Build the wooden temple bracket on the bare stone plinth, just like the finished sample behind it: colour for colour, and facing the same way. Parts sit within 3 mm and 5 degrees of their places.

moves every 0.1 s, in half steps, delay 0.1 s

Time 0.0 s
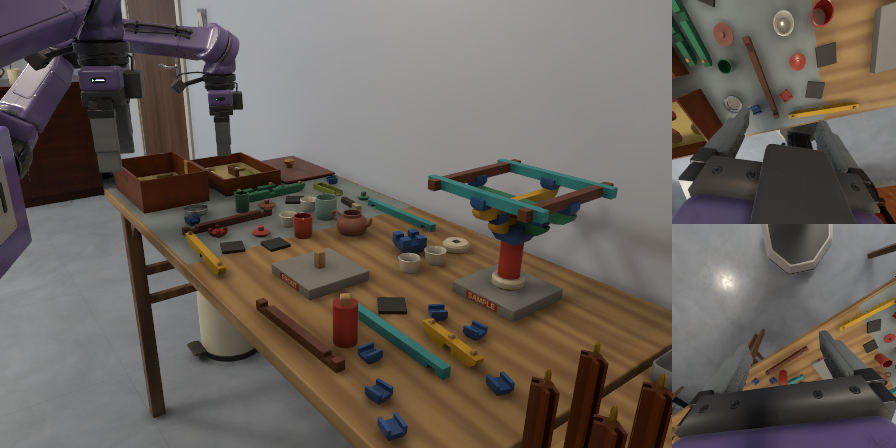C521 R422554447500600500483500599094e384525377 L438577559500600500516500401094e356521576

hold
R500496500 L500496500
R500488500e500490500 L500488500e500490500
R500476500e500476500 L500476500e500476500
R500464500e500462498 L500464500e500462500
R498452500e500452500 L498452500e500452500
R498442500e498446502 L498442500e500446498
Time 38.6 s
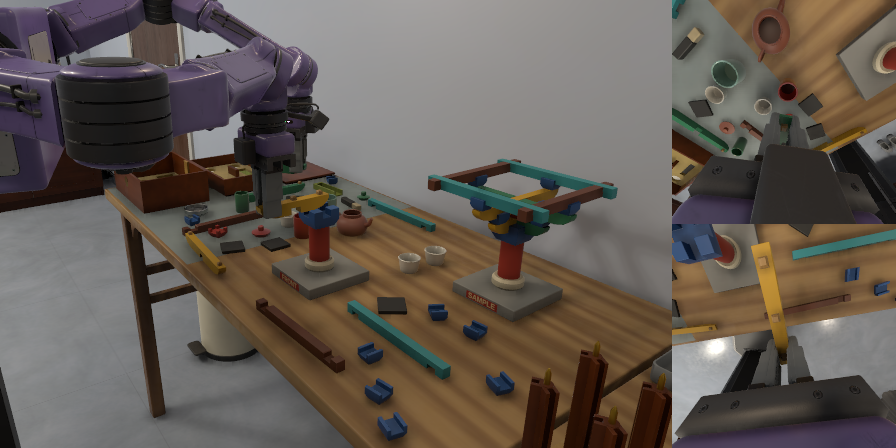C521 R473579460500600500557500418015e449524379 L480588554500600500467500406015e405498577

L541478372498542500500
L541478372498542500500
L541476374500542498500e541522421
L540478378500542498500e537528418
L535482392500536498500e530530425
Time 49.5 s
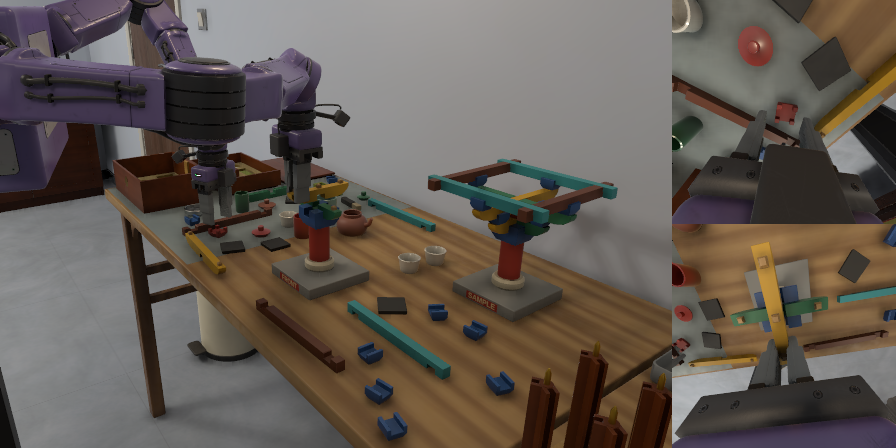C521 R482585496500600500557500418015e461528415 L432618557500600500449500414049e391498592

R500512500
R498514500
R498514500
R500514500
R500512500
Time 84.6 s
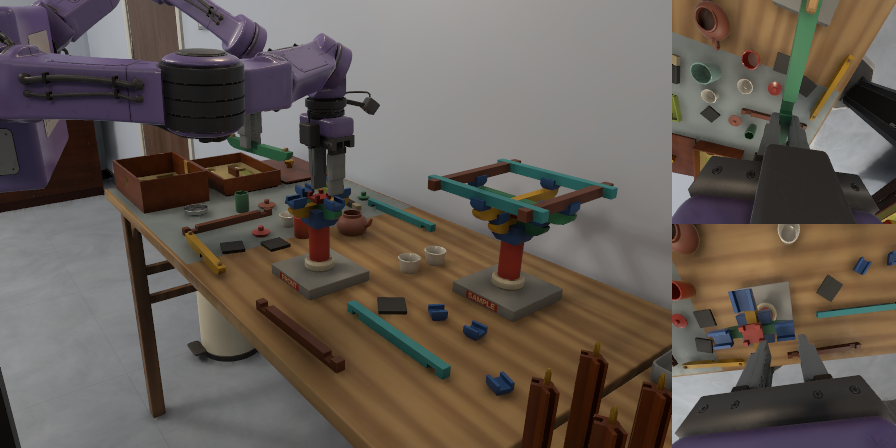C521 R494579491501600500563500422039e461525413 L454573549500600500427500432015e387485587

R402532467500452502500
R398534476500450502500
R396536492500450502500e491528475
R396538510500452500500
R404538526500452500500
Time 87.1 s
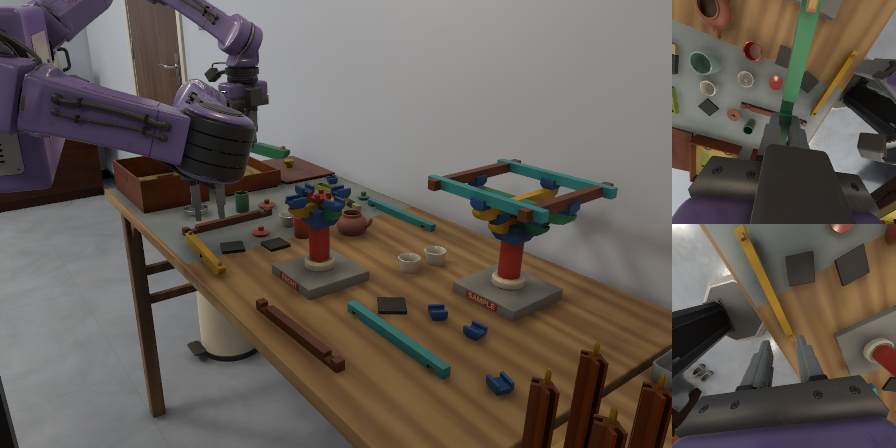C521 R437599513500600500595500530033e460543430 L450573554500600500430500428015e383484588

L495500505 B500500567
B500500562
R500500498 B500500551
B500500534
L503498496
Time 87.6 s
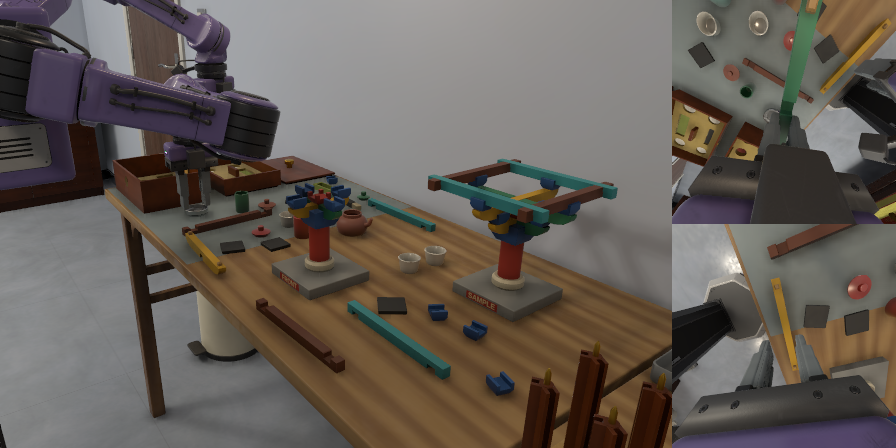C521 R426599530500600500587500549033e466543454 L430573573500600500447500415015e357485592

R502500498 L504498497
hold
hold
hold
hold
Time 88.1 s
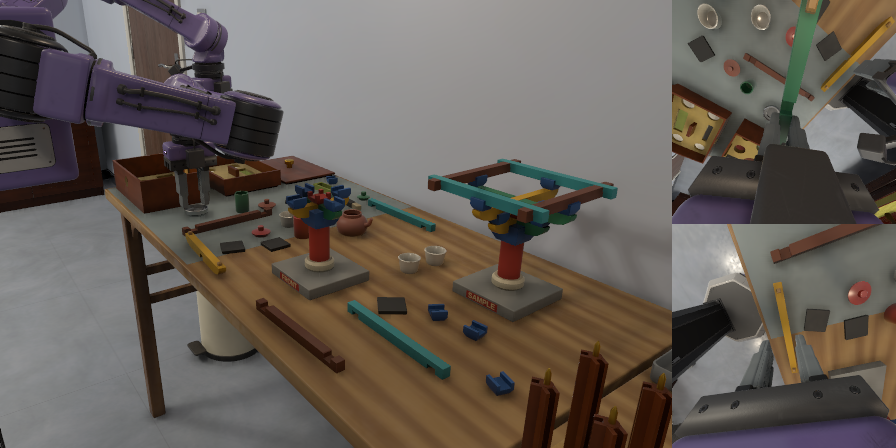C521 R426599530500600500586500550033e467543457 L430573573500600500448500415015e355484592

R500518500
R502540500
R502562500
R502572502e484544496
R500568502e482544498
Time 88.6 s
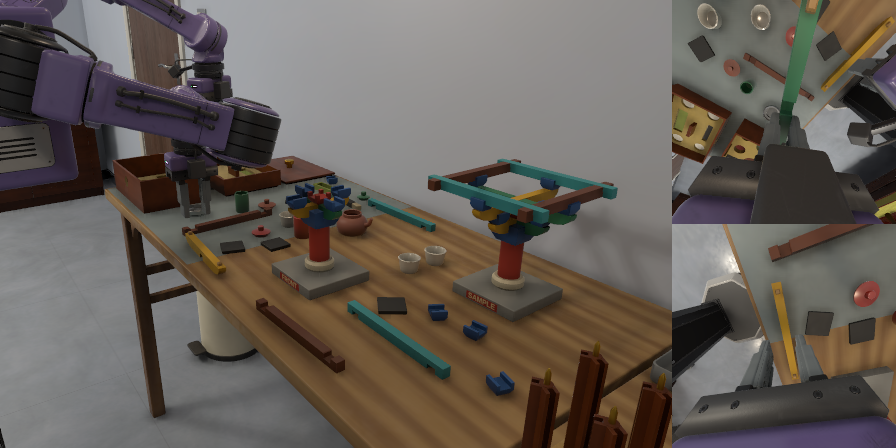C521 R426608530500600500586500550033e465547456 L430573573500600500448500415015e355484592

R500556502
R500534500
hold
hold
R500500500
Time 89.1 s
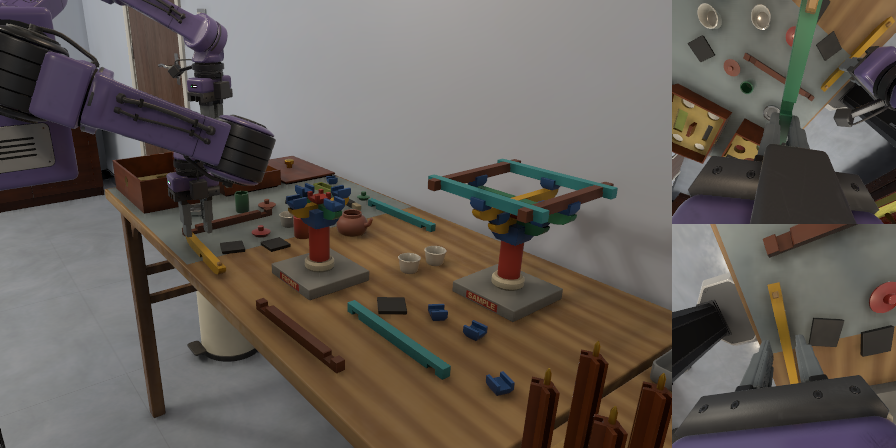C521 R426616531500600500586500550033e464552456 L430573573500600500448500415015e355484592

hold
R500502500
R500518500
R502536500
R500548500e486526498
R502546500e486528496
R500532500
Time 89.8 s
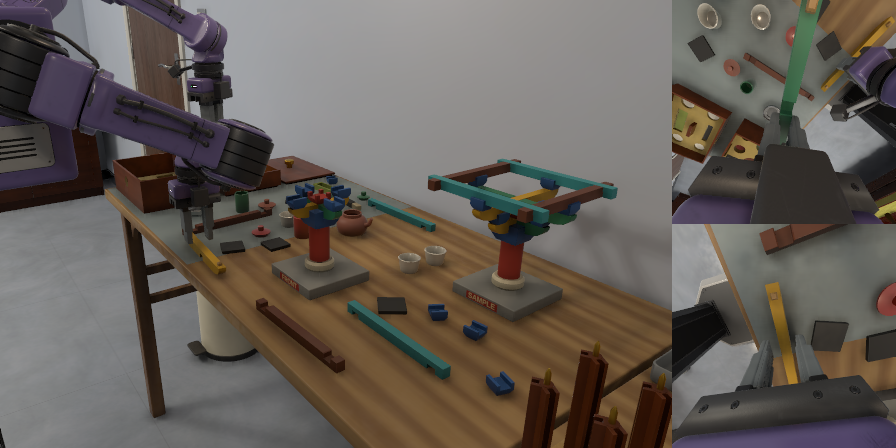C521 R427620531500600500586500550033e462554456 L430573573500600500448500415015e355484592

hold
hold
hold
R498500500500498500475
hold
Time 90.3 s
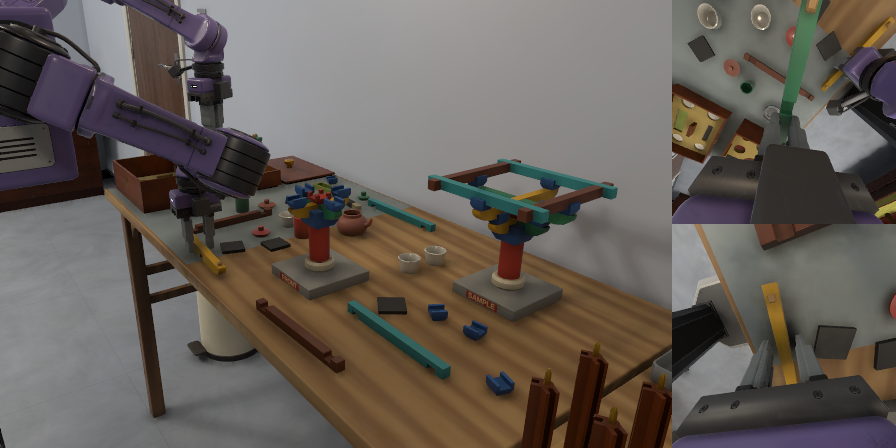C521 R427625531500600500586500550033e461557455 L430573573500600500448500415015e355484592

hold
hold
R500496500
R500472500
R500444500
R502416498e520458503
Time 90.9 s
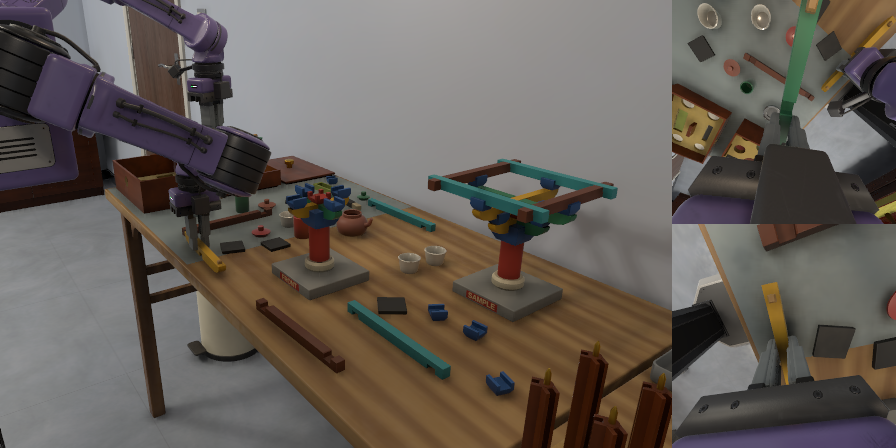C521 R426622531500600500586500551015e462556456 L430573573500600500448500415015e355484592

R506404497500502500500e522452501
R519400494500506500500e525448495
R534406490498514500500e528444488
R557416483498526500500e528448473
R576426478498536500500
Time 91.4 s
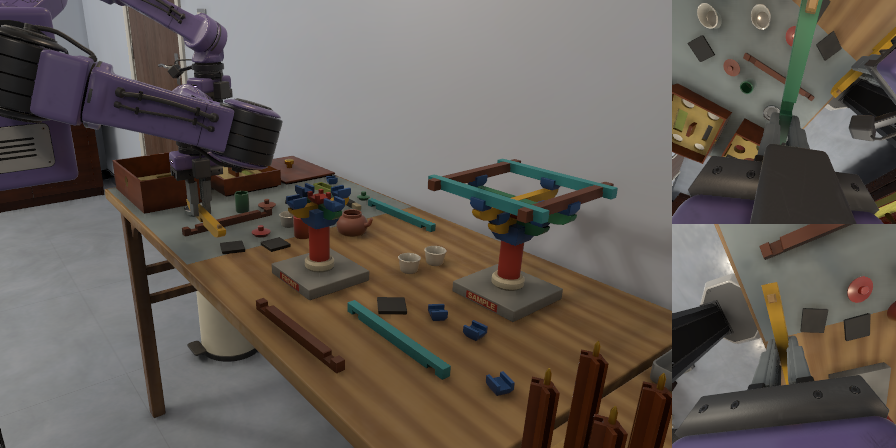C521 R431600529500600500589500545015e468543454 L430573573500600500448500415015e355485592

R592436472500542500500
R599440471500544500500
R603444469500546500500
R603444469498546500500e515462449
R601444469498544500500
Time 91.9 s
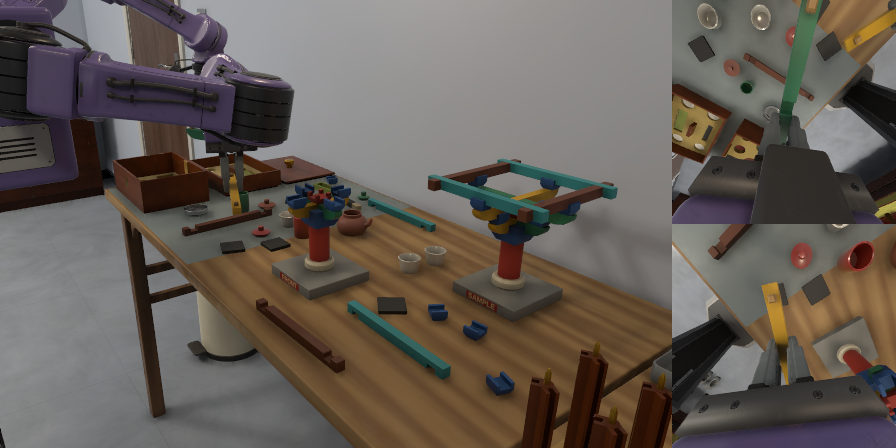C521 R453587523500600500599500513015e473533442 L430573573500600500448500415015e355484592

R601442469498544500500
R601444471500544500500
R603442471500546500500
R601444471500546500500e502470466
R601442469500544498500
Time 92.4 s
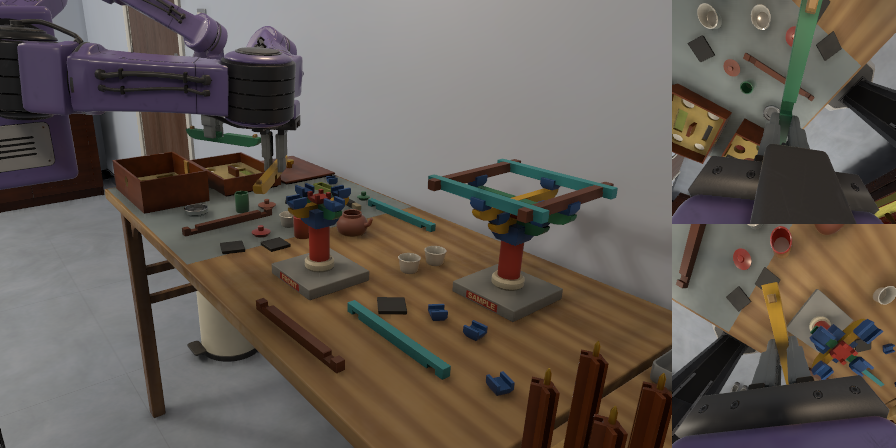C521 R473576517500600500598500483015e475526434 L430573573500600500448500415015e355484592

R601444469500544498500
R599446471498542498500
R584452475498538500500
R567462481500530500500
R540476487500518500500
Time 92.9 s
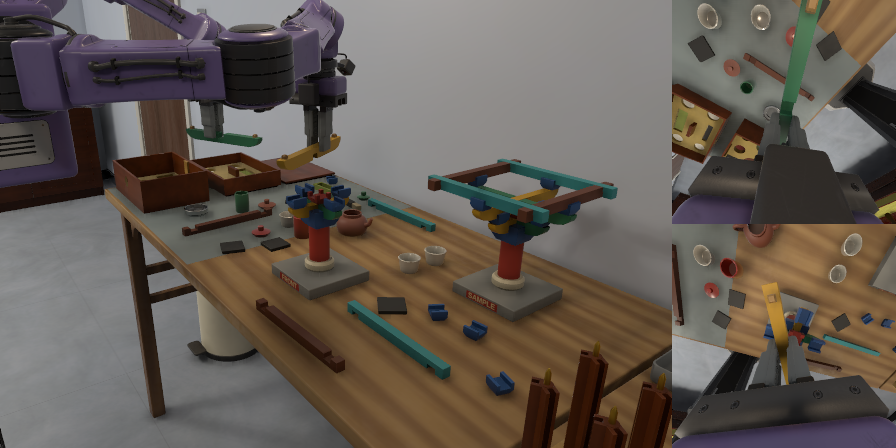C521 R493564511500600500588500453015e475519430 L430573573500600500448500415015e355484592

hold
hold
hold
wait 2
B501500500
B507500500
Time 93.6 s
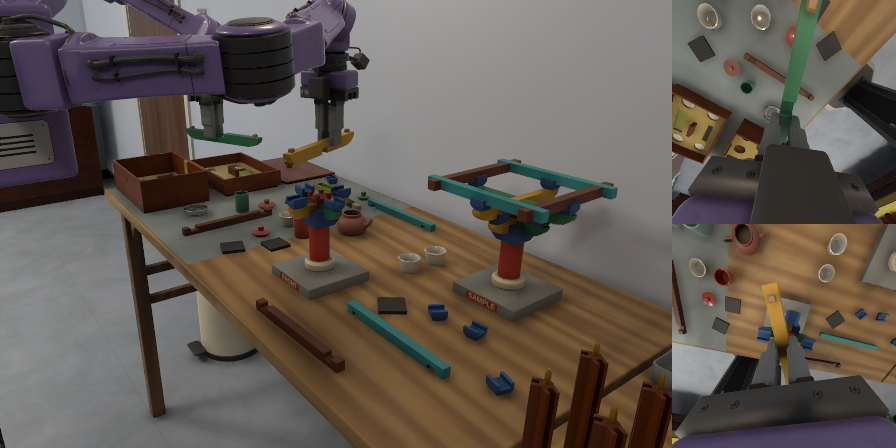C521 R497562510500600500585500448015e475517430 L430573573500600500448500415015e355484592

B520500500
B535500500
B548500500
B557500500
B564500499
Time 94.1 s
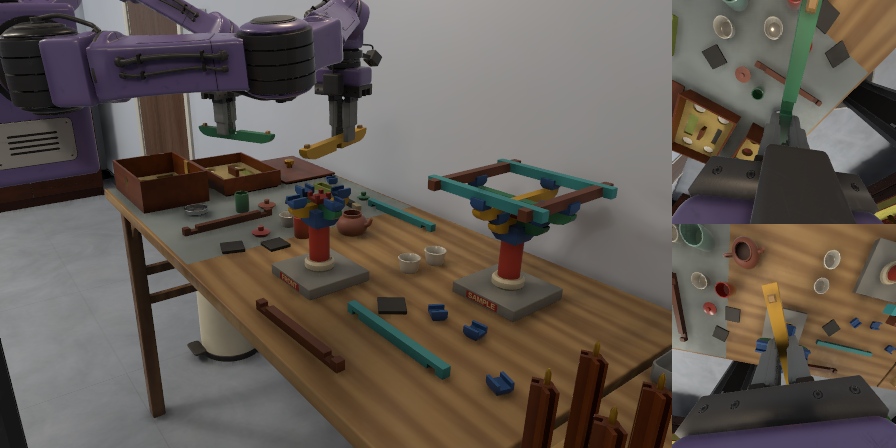C521 R509562518500600500585500448015e490517440 L442572581501600500448501415015e370484602

B566500499
B564500499
B558500500
B549500500
B537500500
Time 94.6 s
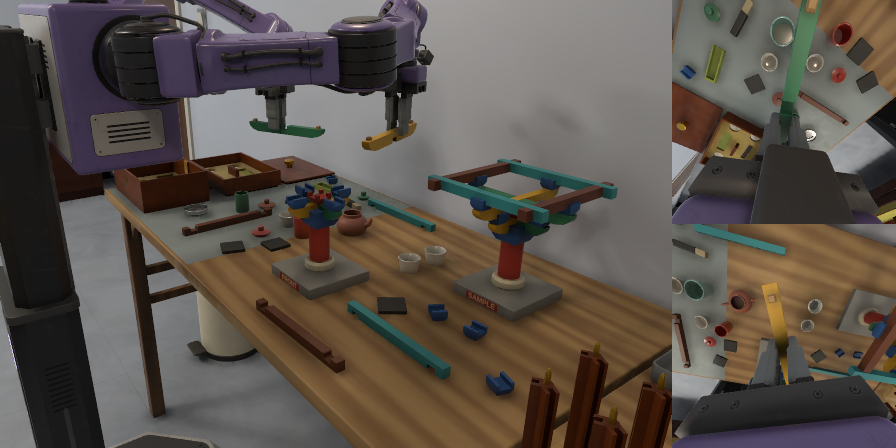C521 R533563534500600500585500448015e511517454 L466573598500600500448500415015e392484617

B522500500
B508500497
B500500488
B499500471
R499498496 L501498496 B500500454
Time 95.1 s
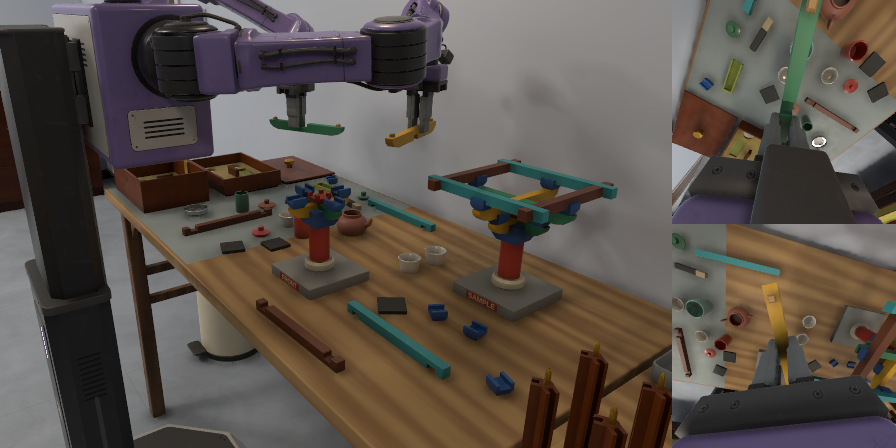C521 R542562537500600500584500446015e518517456 L476573602500600500446500416015e404484622

R506502497 B500500439
R509504495 L508502497 B500500431
B500500426
L497496496 B500500426
B500500431
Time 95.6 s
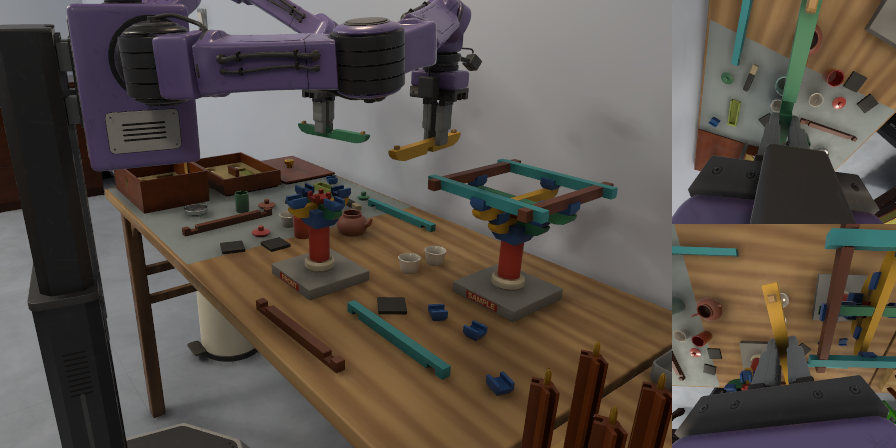C521 R547563508500600500572500431015e507517434 L495573585500600500431500428015e426484619

B500500441
B500500455
R501500504 L499500504 B500500471
B500500487
R497498506 L495498505
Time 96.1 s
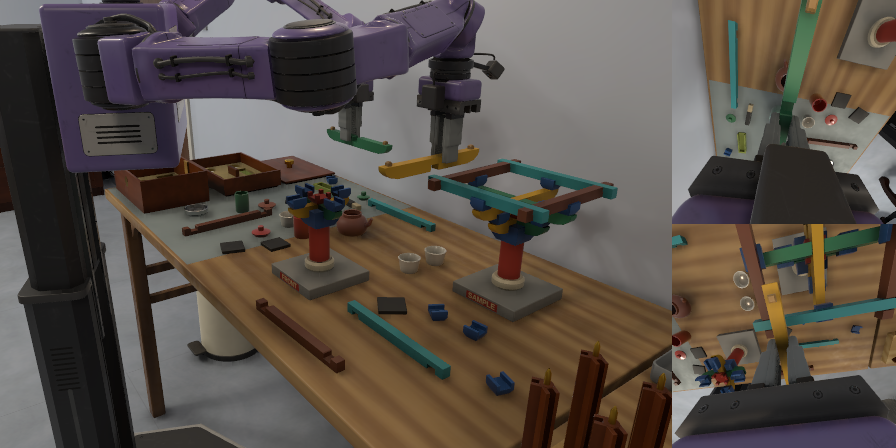C521 R545562479500600500558500418015e492517414 L509573564500600500418500443015e448484611

R497498506 L497500506
hold
hold
hold
hold
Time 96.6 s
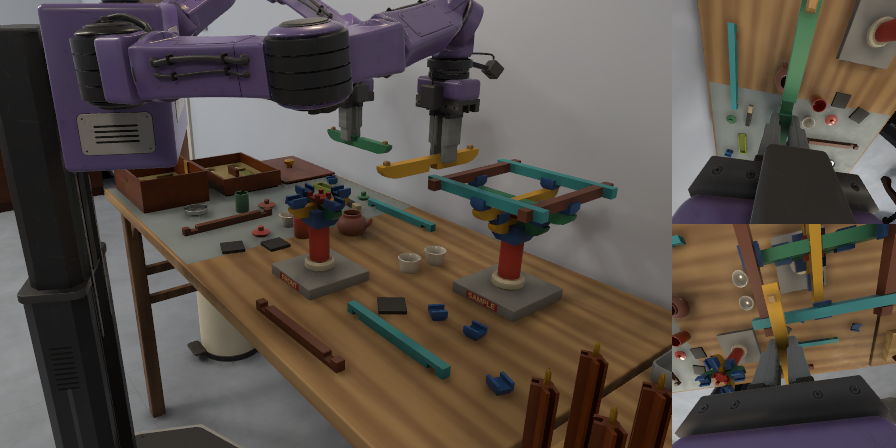C521 R544562480500600500558500418015e492517415 L508573565500600500418500443015e447484611

hold
L498500498e496508499
L491500477
L482500451
L470496419
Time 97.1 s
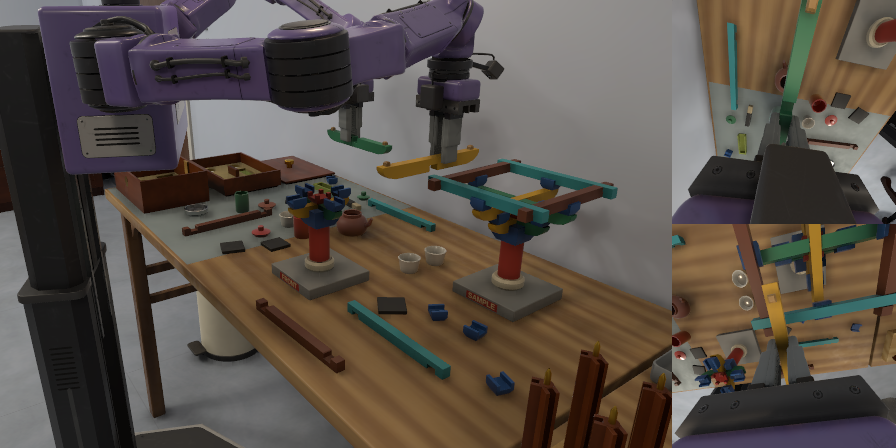C521 R544562480500600500558500418015e492518415 L508573564500600500418500443015e447485611

L461498398
L456498387e528478443
L457500385
L459500386
L457500385
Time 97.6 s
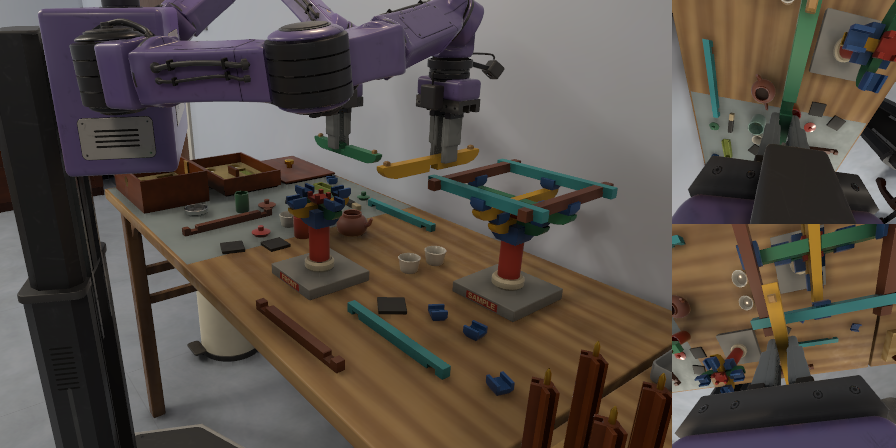C521 R544562479500600500558500418015e492518415 L499573541500600501418501443015e453479597

L457498385e524486423
L457500385
L460506392
L463512402
L473528430
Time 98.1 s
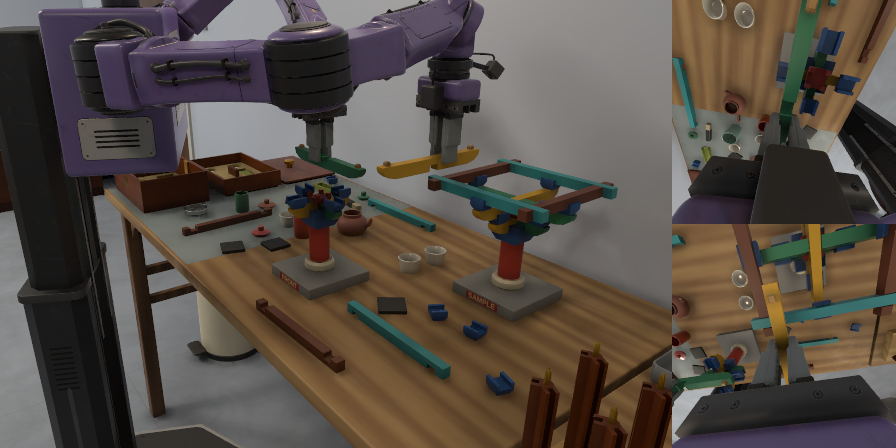C521 R544562479500600500558500418015e492518415 L490573516500600501418501443015e458476579

L483538459
L494534485
hold
hold
hold
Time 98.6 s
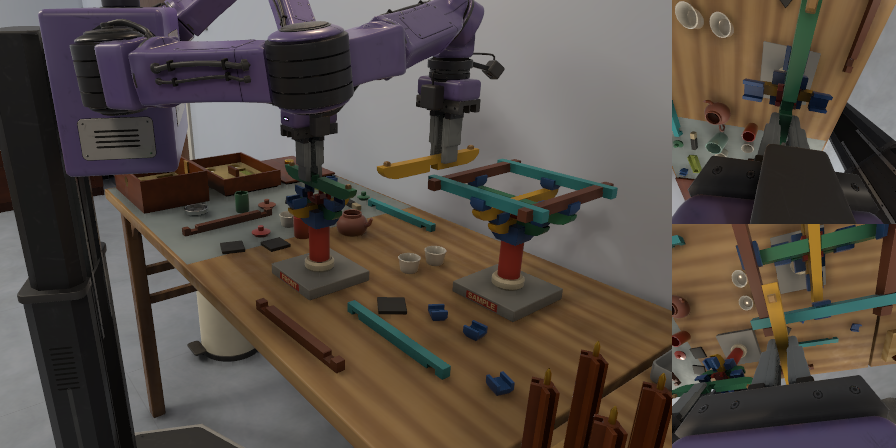C521 R544562480500600500558500418015e492518415 L488579509500600500418500443015e460477573

hold
hold
L500502498
L500506498e508510501
L500512498e508512499
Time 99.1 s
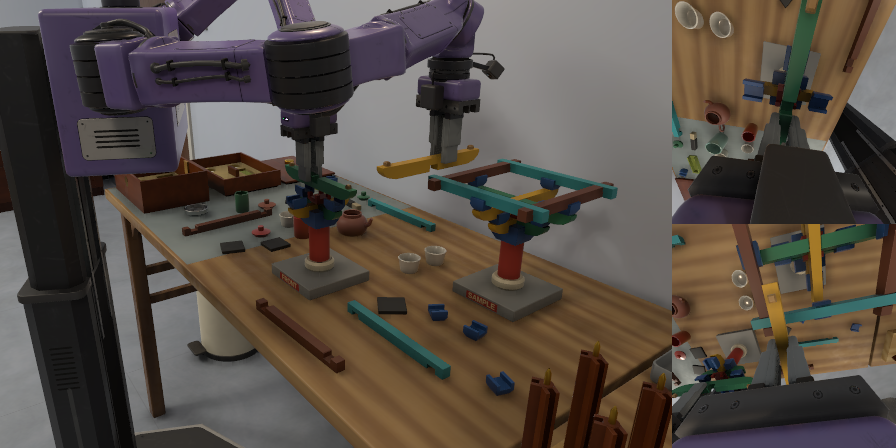C521 R544562479500600500558500418015e492518415 L488579509500600500418500443015e460477573

L500514498
L500514500
L500512500
L500510500
hold
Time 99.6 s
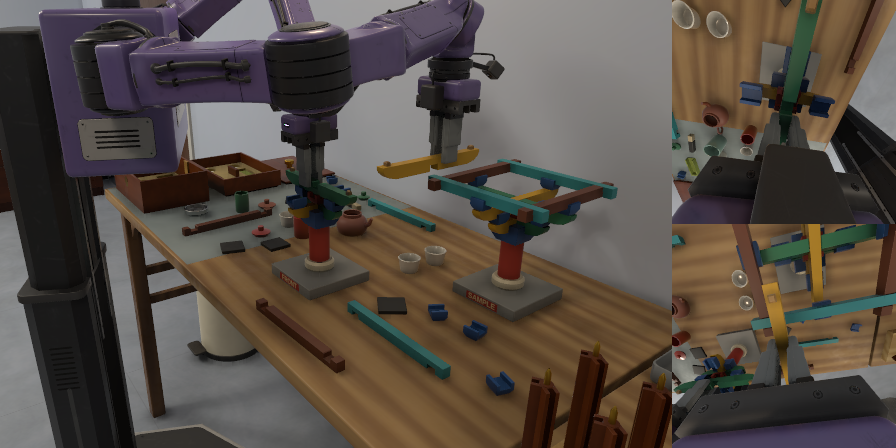C521 R544562479500600500558500418015e492518415 L488582508500600500418500443015e462479572

L500504500
hold
hold
hold
L500498500500500500512
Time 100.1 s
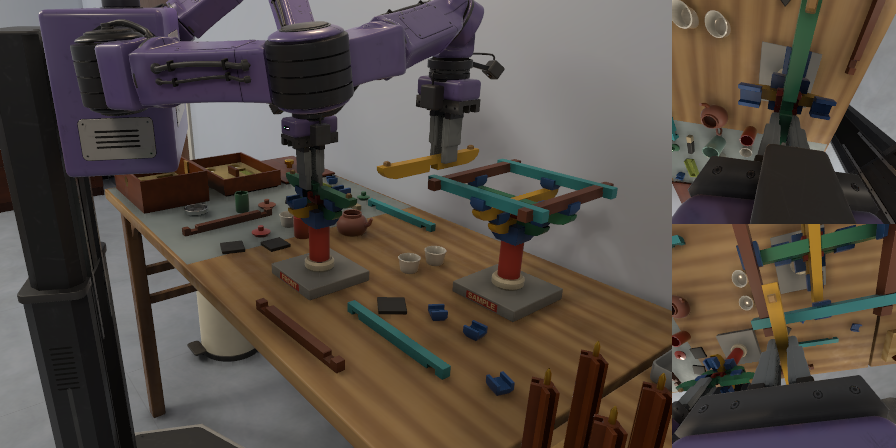C521 R544562479500600500558500418015e492518415 L488583508500600500418500443015e462480572

hold
hold
hold
R489500507
R465504520
R434508538 L498488500
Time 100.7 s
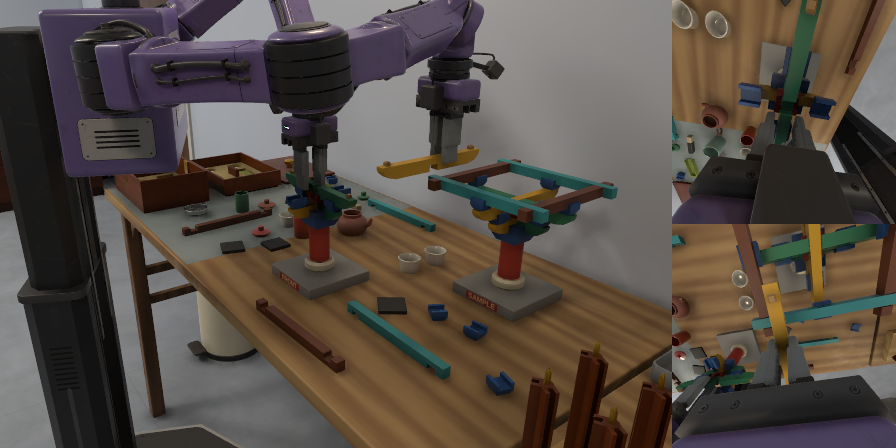C521 R544562480500600500558500418015e492518415 L488583508500600500418500443027e462480572

R408512552 L498462502
R393514562 L498444516500498500500
R384516565e503498506 L502446547500490500500
R382516567e508500517 L503468581500482500503
R382518567e511500524 L507496612500474500500e469488583
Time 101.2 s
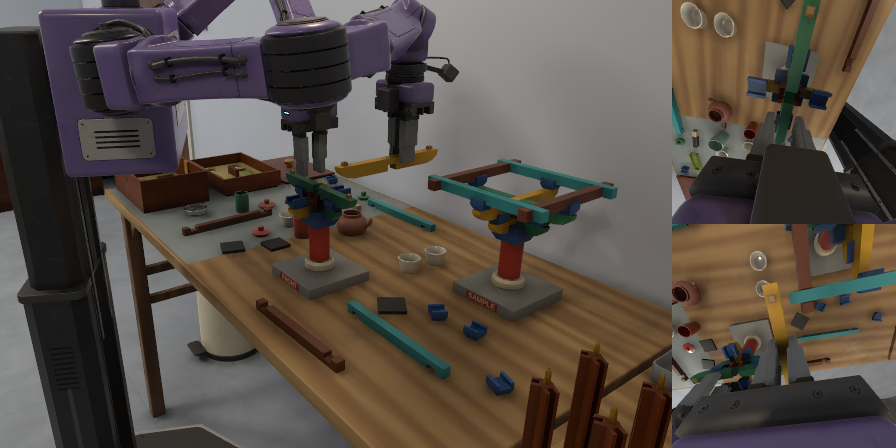C521 R526565490501600500558500418015e491517414 L488575510500600500419500442027e459476576

R386518568e514496532 L508518624500470500500e468498587
R391522564 L509528630500470500500
R408530554 L509530630500470500500
R437542536 L509528630502470500500
R467544518 L509528630502468500504e460512573
